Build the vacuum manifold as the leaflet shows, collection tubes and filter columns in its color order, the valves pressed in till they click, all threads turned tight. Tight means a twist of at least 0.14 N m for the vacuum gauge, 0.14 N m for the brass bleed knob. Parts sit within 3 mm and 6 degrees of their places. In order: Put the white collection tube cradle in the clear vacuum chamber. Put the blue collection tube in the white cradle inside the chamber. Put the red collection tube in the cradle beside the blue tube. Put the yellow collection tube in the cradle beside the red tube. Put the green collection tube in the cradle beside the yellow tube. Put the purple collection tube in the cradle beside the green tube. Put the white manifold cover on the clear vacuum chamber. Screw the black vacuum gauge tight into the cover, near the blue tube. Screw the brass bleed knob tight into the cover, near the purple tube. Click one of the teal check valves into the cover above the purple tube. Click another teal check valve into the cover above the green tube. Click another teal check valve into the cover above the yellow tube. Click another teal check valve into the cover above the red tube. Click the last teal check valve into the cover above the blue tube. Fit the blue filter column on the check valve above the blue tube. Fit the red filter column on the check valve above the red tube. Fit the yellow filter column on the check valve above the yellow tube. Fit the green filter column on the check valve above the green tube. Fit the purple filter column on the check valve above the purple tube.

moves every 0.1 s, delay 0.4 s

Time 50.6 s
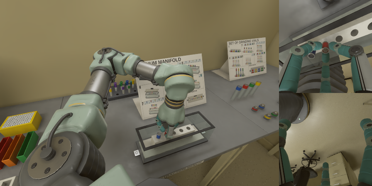C537 R631540190500600500572500431142t500416645i573542646m428542646e604514134 L532601326499600501592501540018t500518646i515491647m485492646e473543363 E551536

L496473502
L483468511
L466476522
L452488532
L446497536
L445502538
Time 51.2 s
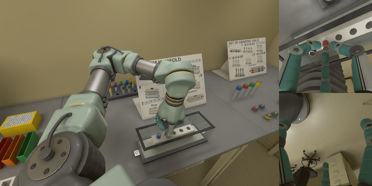C537 R631540190500600500572500431142t500416645i573542646m428542646e604514134 L532597326499600501592500540023t500520647i517490647m483490646e473541363 E551536

L446504539
L448504540
L450504543
L452503545
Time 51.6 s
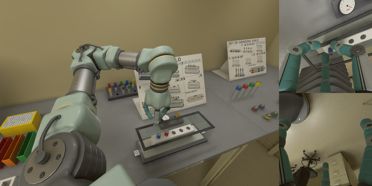C537 R631540190500600500572500431142t500416645i573542646m428542646e604514134 L518591336499600501592500540025t500520647i517490647m482490646e453541361 E551536

L454504548500500500500
L456504549
L458504551
L460503552
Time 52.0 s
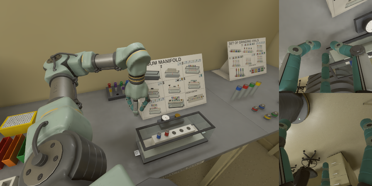C537 R631540190501600500572500431142t500416645i573542646m428542646e604514134 L500593351500600500592500540025t500520647i517490647m482490646e431547353 E551536

L461503554
L463503555
L464503555
L466503555
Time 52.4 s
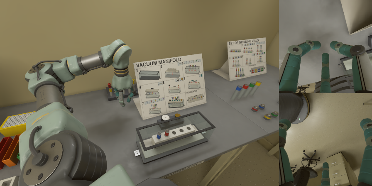C537 R631540190501600500572500431142t500416645i573542646m428542646e605514134 L482595370500600499592500540025t500520647i517490647m482490646e418553345 E551536

L468503554
L473502547
L480501537
L489499521
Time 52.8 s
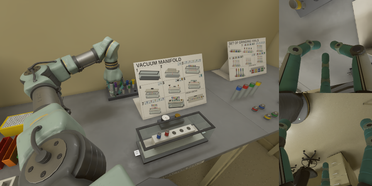C537 R631540190501600500572500431142t500416645i573542646m428542646e605514134 L471596388500600499592500540025t500520647i517490647m482490646e418553344 E551536

L496499509
hold
hold
hold
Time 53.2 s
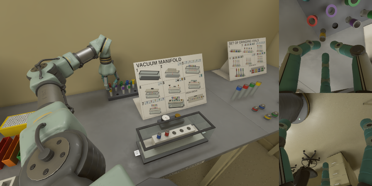C537 R631540190501600500572500431142t500416645i573542646m428542646e605514134 L460598405500600499592500540025t500520647i517490647m482490646e422551347 E551536

L500498499
hold
hold
hold
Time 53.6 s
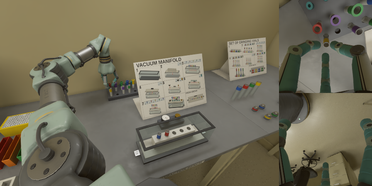C537 R631540190501600500572500431142t500416645i573542646m428542646e605514134 L459598408500600500592500540025t500520647i517490647m482490646e423551348 E551536

hold
L501498498
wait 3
L500504498
L500510498
L500515498
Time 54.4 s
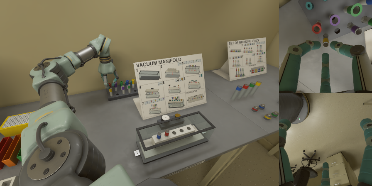C537 R631540190501600500572500431142t500416645i573542646m428542646e605514134 L460598407500600500592500540025t500520647i517490647m482490646e423551348 E551536

L500515499500500499500
L500510499
hold
hold
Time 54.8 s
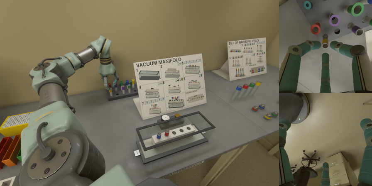C537 R631540190501600500572500431142t500416645i573542646m428542646e605514134 L460600407500600500592500540025t500520647i517490647m482490646e423551348 E551536

Lt500496500i496503500m503502500
Lt500495500i495503500m504502500
Lt500495500
Lt500495500i495503500m504502500
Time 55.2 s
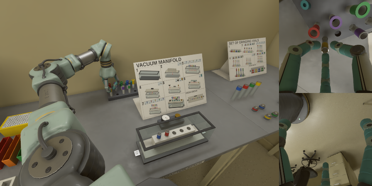C537 R631540190501600500572500431142t500416645i573542646m428542646e605514134 L460604407500600500592500540025t500520647i517490647m482490646e422552348 E551536

Lt500495500i495503500m504502500
Lt500495500i495503500m504502500
Lt500497498i495503497m504503498
Lt500492495i489507492m510507493
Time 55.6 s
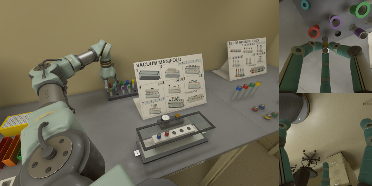C537 R631540190501600500572500431142t500416645i573542646m428542646e605514134 L460604407501600500592500540016t500515647i513492647m486492646e422552348 E551536

Lt500487492i483510488m517510489
Lt500486492i482510488m517510489
Li483509489m516509490
Lt500487493
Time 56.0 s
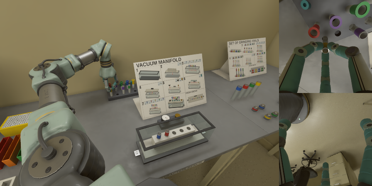C537 R631540190501600500572500431142t500416645i573542646m428542646e605514134 L460604407501600500592499540012t500513647i511493648m487492647e422552348 E551536

hold
hold
L499484499
L500469497
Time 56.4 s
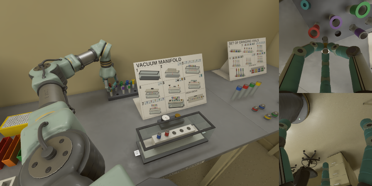C537 R631540190501600500572500431142t500416645i573542646m428542646e605514134 L460604407501600500592500540010t500512646i511494646m488493646e422552348 E551536

L506454490
L513450479
L523458465
L531471453
L535484446
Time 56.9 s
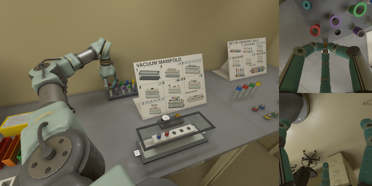C537 R631540190501600500572500431142t500416645i573542646m428542646e605514134 L460600407501600500592499540010t500512646i511494646m488493646e423551348 E551536

L537491443
L538494443
L539494443
L541494445
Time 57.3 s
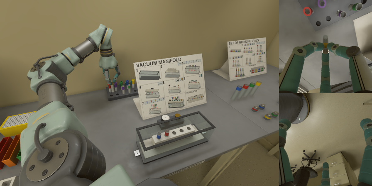C537 R631540190501600500572500431142t500416645i573542646m428542646e605514134 L468584395501600501592499540010t500512646i511494646m488493646e421550347 E551536

L543494447
L547494449
L549494452e536487519
L551494454
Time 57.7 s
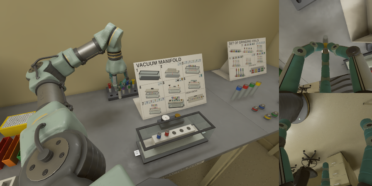C537 R631540190501600500572500431142t500416645i573542646m428542646e605514134 L482582375500600501592499540010t500512646i511494646m488493646e423549348 E551536

L552493457
L554493459
L555493461
L556494462
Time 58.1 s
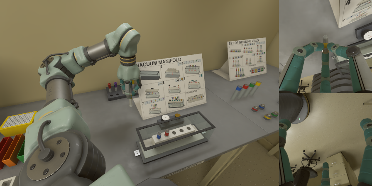C537 R631540190501600500572500431142t500416645i573542646m428542646e605514134 L496581359500600501592500540010t500512646i511494646m488493646e431547353 E551536

L557495463
L556500465
L552508467
L537518476
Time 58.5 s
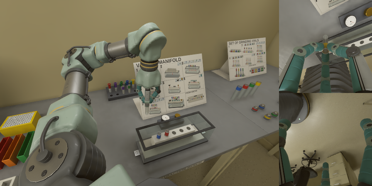C537 R631540190501600500572500431142t500416645i573542646m428542646e604514134 L515579345500600501592500540010t500512646i511494646m488493646e451542360 E551536

L521524486
L507519495
hold
hold
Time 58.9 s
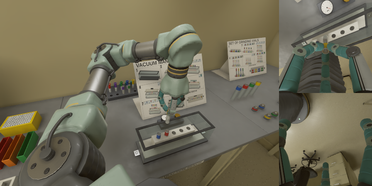C537 R631540190500600500572500431142t500416645i573542646m428542646e604514134 L535579332500600500592500540010t500512646i511494646m488493646e476541363 E551536

L498499500
hold
hold
hold
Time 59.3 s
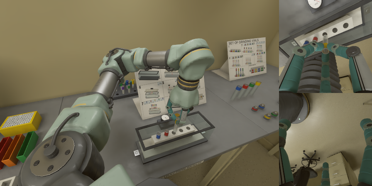C537 R631540190500600500572500431142t500416645i573542646m428542646e604514134 L541586329500600500592500540010t500512646i511494646m488493646e482545363 E551536

hold
hold
hold
L498500500
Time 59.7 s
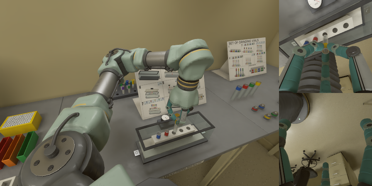C537 R631540190500600500572500431142t500416645i573542646m428542646e604514134 L541586329500600500592500540010t500512646i511494646m488493646e482545363 E551536

hold
hold
L498499500
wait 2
L499502501499500500500
L499505502
L499507502499500501500
L499508501
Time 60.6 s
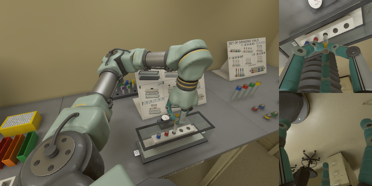C537 R631540190500600500572500431142t500416645i573542646m428542646e604514134 L540586329500600500592500540010t500512646i511494646m488493646e482545363 E551536

L499509500
L499511499
L498515499
L498519500
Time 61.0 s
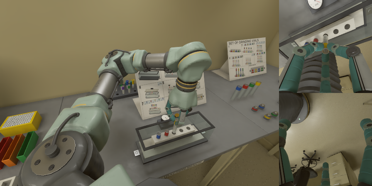C537 R631540190500600500572500431142t500416645i573542646m428542646e604514134 L540588329500600499592501540010t500512646i511494646m488493646e481546363 E551536

L499521500
L499520500
L499516499
L499511499
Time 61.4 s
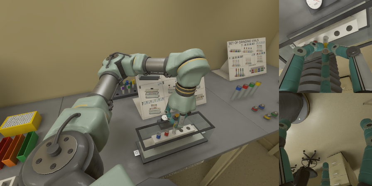C537 R631540190500600500572500431142t500416645i573542646m428542646e604514134 L540593329499600499592501540010t500512646i511494646m488493646e481549363 E551536

hold
L499501500
hold
hold
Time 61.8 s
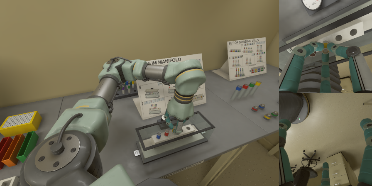C537 R631540190500600500572500431142t500416645i573542646m428542646e604514134 L540600329499600499592501540010t500512646i511494646m488493646e480553364 E551536

Lt500494497i492505495m509505495
Lt500501500i499500500m501500500
Lt500502500i501499500m499499500
Lt500502500i502499500m497499500
Lt500503500i503498500m497498500
hold
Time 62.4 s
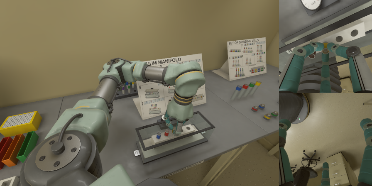C537 R631540190500600500572500431142t500416645i573542646m428542646e604514134 L540601329499600499592501540010t500513646i511494646m488493646e480554364 E551536

Li503498500m499499500
Lt500502500
hold
Lm499500500
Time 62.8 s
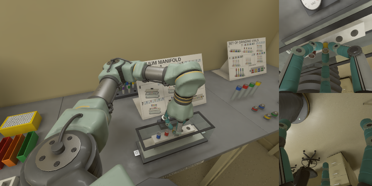C537 R631540190500600500572500431142t500416645i573542646m428542646e604514134 L540601329499600499592501540016t500516646i513493647m485491646e480554364 E551536

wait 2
L499485500500499500500t500502500i502499500m498499500
L499470500500496500500
L501452503500487499500
L498446507500478500500
L483452517500472500500
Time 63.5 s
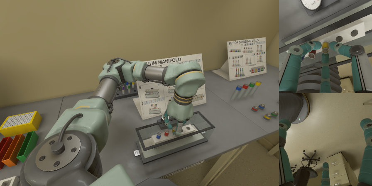C537 R631540190500600500572500431142t500416645i573542646m428542646e604514134 L540600329499600499592501540021t500519646i516491647m484490646e480554364 E551536

L465467526500472500500
L450483533500475500500
L444493535500479500500
L442499535500483500500
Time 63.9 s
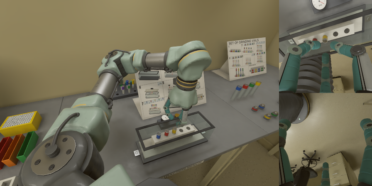C537 R631540190500600500572500431142t500416645i573542646m428542646e604514134 L540585331500600499583501555025t500520646i518490647m482490646e481547363 E551536

L442501534500485500500
L443503533500486500500
L443503533500486501500
L443503533500486501500
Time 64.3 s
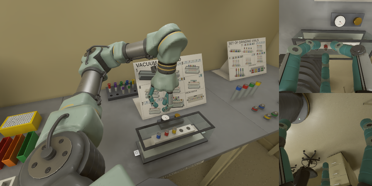C537 R631540190500600500572500431142t500416645i573542646m428542646e604514134 L524579342500600499563501578025t500520646i518490647m482490646e463543363 E551536

L443503533501486501500
L443503533501486501500
L443503533501486501500
L443503533501486501500
